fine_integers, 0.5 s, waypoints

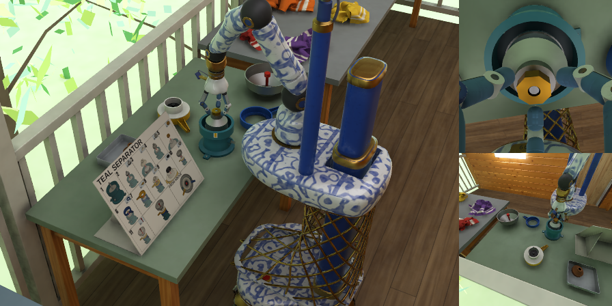R 390 -5 919, 0 0 -100, -62 -79 0, 46, tips 0 -31 146, 27 16 146, -27 15 146. Base. Camera -616 1555 2242, 40 -66 -64, -85 -52 1
39016,-451,91864,-29657,10222,25,4625,0,-3127,14638,2718,1574,14609,-2668,1521,14627,0,0,0

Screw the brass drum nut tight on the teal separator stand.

38960,-478,91823,-30540,-7092,10,4666,0,-3106,14578,2842,1623,14625,-2702,1555,14637,0,7,2
